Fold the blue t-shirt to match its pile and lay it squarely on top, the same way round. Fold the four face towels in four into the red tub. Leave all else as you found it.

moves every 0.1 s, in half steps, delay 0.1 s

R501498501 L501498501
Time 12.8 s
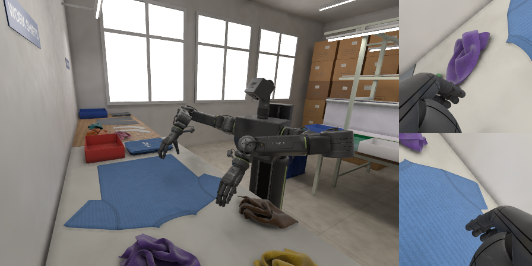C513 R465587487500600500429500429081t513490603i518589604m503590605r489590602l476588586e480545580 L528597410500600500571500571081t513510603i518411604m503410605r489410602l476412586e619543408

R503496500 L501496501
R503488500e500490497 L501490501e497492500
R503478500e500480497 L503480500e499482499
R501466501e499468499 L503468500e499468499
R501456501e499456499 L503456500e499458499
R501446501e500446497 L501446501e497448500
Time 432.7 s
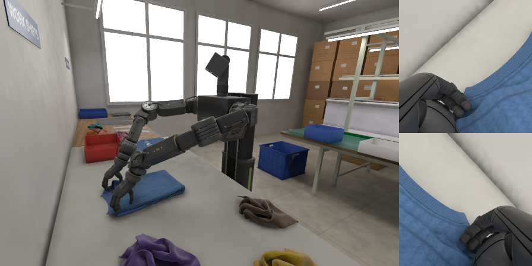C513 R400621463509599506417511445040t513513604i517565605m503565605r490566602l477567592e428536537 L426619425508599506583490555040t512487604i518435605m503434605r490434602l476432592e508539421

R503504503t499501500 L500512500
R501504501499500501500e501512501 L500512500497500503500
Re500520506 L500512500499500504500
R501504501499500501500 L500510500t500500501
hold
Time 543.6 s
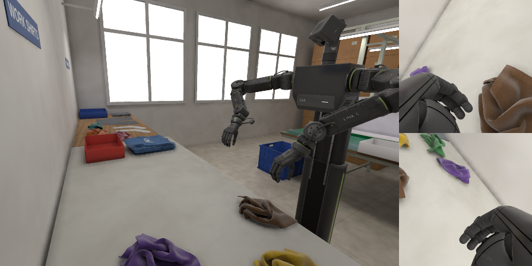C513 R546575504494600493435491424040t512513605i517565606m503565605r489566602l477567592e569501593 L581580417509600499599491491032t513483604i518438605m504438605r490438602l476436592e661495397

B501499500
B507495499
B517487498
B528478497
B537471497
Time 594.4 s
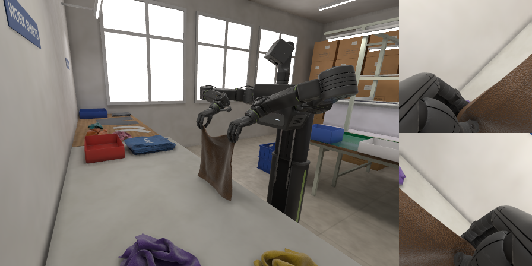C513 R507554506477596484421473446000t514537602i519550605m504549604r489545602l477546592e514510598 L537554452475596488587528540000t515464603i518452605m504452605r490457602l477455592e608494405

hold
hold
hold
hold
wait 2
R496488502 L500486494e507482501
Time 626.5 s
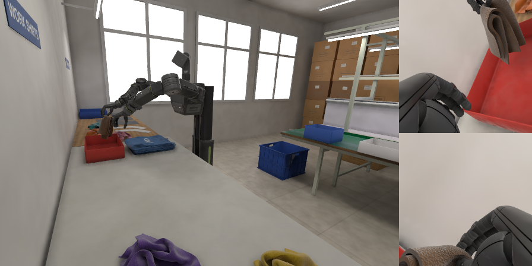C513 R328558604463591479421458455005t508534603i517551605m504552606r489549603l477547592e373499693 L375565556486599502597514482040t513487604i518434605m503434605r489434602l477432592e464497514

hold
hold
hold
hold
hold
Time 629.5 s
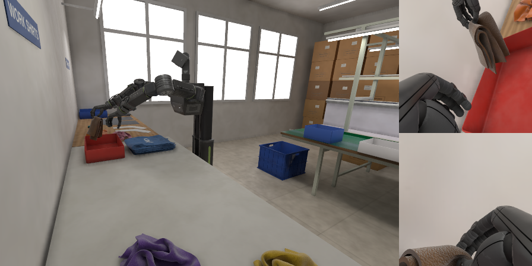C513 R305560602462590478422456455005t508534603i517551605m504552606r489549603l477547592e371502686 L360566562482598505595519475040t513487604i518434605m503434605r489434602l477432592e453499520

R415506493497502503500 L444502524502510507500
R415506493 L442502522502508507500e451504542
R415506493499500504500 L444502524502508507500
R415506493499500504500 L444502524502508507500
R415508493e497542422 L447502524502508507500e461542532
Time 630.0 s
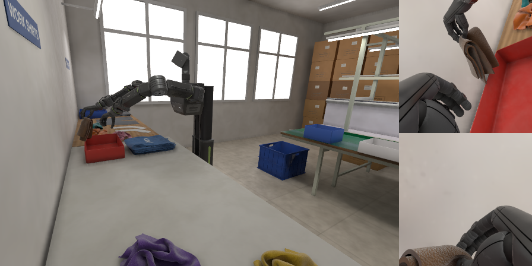C513 R289562600461589478422455456005t508534603i517551605m504552606r489549603l477547592e369506675 L349567566479597507593523470040t513487604i518434605m503434605r489434602l477432592e443500528

R421506493e501544412 L450504521502508507500e467554526
R445502494499502504500e503536431 L465502516e476544519
Re503522456 Le487528510
R491494497
R501496501499500501500
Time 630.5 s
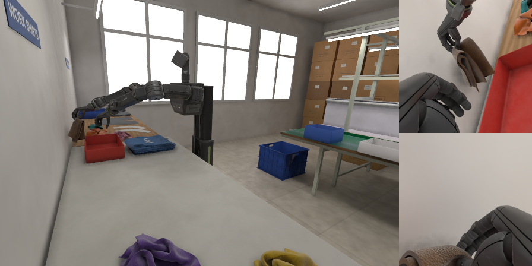C513 R278563599460589477423454456005t508534603i517551605m504552606r489549603l477547592e369511665 L341568569476597509591525466040t513487604i518434605m503434605r489434602l477432592e439507532

R504496501499500501500
hold
hold
hold
hold
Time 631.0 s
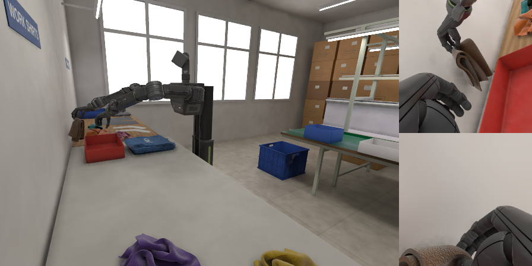C513 R277563599459588477423453456005t508534603i517551605m504552606r489549603l477547592e369511664 L341568569476597509591526466040t513487604i518434605m503434605r489434602l477432592e439507531

R507498501
hold
L506498500
hold
hold
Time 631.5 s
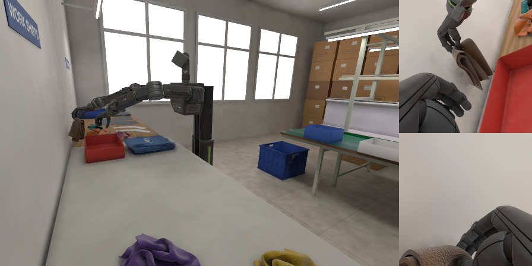C513 R277563599459588477423453456005t508534603i517551605m504552606r489549603l477547592e369511664 L341568569476597509591526466040t513487604i518434605m503434605r489434602l477432592e439507531

hold
hold
hold
hold
hold
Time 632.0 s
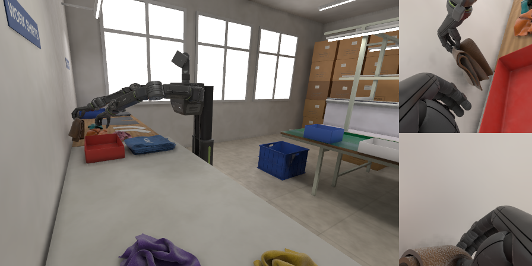C513 R277563599459588477423453456005t508534603i517551605m504552606r489549603l477547592e369511664 L341568569476597509591526466040t513487604i518434605m503434605r489434602l477432592e439507531

hold
hold
hold
hold
hold
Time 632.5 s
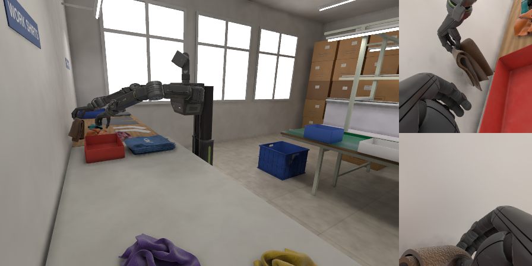C513 R277563599459588477423453456005t508534603i517551605m504552606r489549603l477547592e369511664 L341568569476597509591526466040t513487604i518434605m503434605r489434602l477432592e439507531

hold
hold
R494498494497500506500
R486500489495500509500
R486506489493500510500
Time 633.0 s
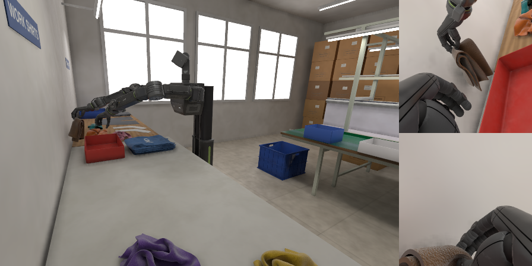C513 R276563598458587476424451457005t508534603i517551605m504552606r489549603l477547592e369513663 L341568569476597509591526466040t513487604i518434605m503434605r489434602l477432592e439507531

R494514494
R501526499
R504536501
R507544501500500503500
R507550501
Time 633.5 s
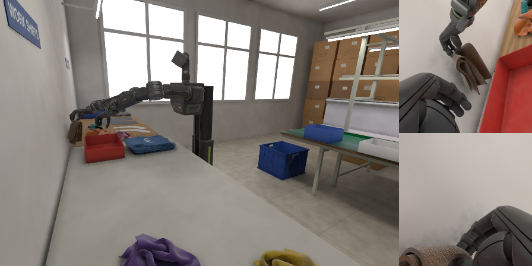C513 R274568597455586474426448458005t508534603i517551605m504552606r489549603l477547592e370521660 L341568569476597509591526466040t513487604i518434605m503434605r489434602l477432592e439507531

R507546501499502504500
R507540501499502501500
R513528501501500499500
R516520507504500493500
R521510512507500490500
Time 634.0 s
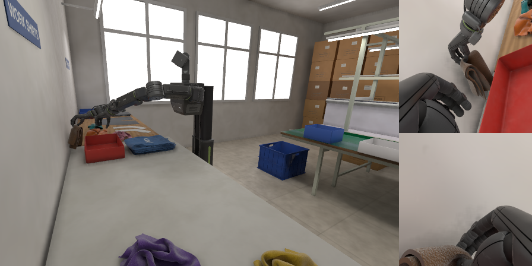C513 R275577597456586475425449457005t508534603i517551605m504552606r489549603l477547592e372527657 L341568569476597509591526466040t513487604i518434605m503434605r489434602l477432592e439507531

R530508518507500487500
R537506522507502487500
R544508523508500486500
R546506524508500486500e489460537
R544510523508500486500e494466530
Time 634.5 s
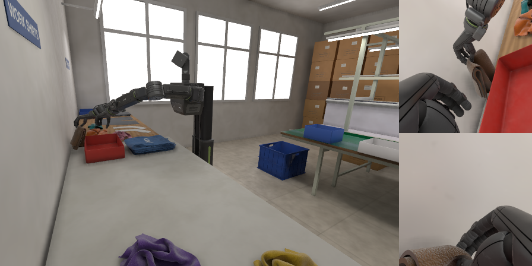C513 R282579602464591480421459455005t508533603i517551605m504552606r489549603l477547592e369520665 L341568569476597509591526466040t513487604i518434605m503434605r489434602l477432592e439507531

R543510522507500487500e495474528
R541514520507500487500e498482526
R540516519507500487500e500484523
R539516520507500487500e498492520
R539518520508500489500e499498521
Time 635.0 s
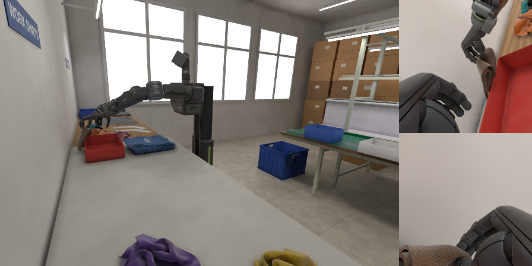C513 R288582605472595484418467454005t508533603i517550605m504552606r489548603l477547592e369516672 L341568569476597509591526466040t513487604i518434605m503434605r489434602l477432592e439507531

R537520519508500489500e500502520
R536520518507500487500
R536522518507500487500
R534524516505500489500l500499500e502508516
R533524515505500491500e502512516
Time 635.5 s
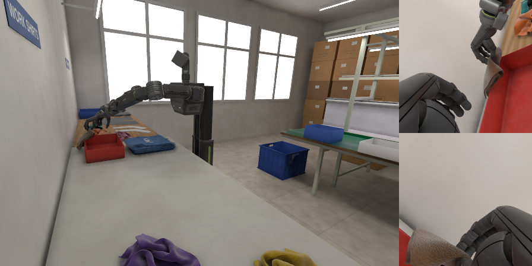C513 R296587610480597489415477452006t508533603i517550605m504551606r489548603l477546592e369516677 L341568569476597509591526466040t513487604i518434605m503434605r489434602l477432592e439507531

R530526515504500493500
R529526514504500493500
R527526512504500493500
R527528512504500493500
R524530512504500493500
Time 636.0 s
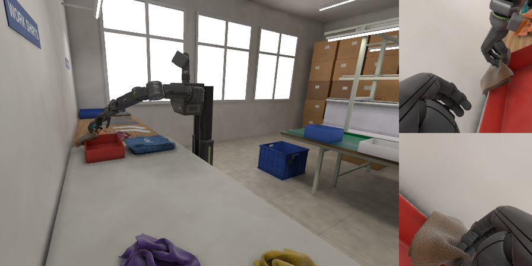C513 R300592612485598491414482451006t508532603i517550605m504551605r489548603l477546592e369518680 L341568569476597509591526466040t513487604i518434605m503434605r489434602l477432592e439507531

R523530511504500493500
R517522508
hold
R507502501
hold
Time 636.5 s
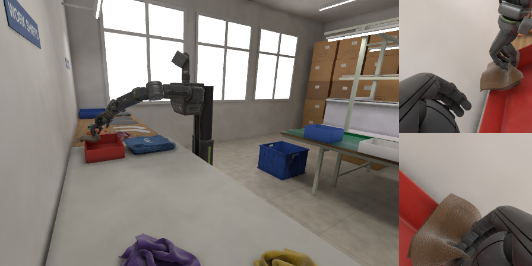C513 R303597614488599493414486451006t508532603i517550605m504551605r489548603l477546592e369520680 L341568569476597509591526466040t513487604i518434605m503434605r489434602l477432592e439507531

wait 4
R504496498
hold
hold
R506498500
hold
hold
hold
R509508503501500499500
R516516507
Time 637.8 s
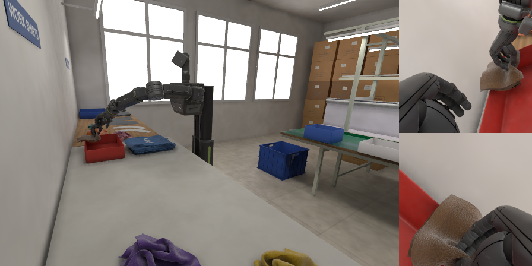C513 R303597614488599493414486451006t508532603i517550605m504551605r489548603l477546592e369520680 L341568569476597509591526466040t513487604i518434605m503434605r489434602l477432592e439507531

R520524508503500497500
R523528511503500497500
R523530511503500494500
R523530511
R524528512501500496500
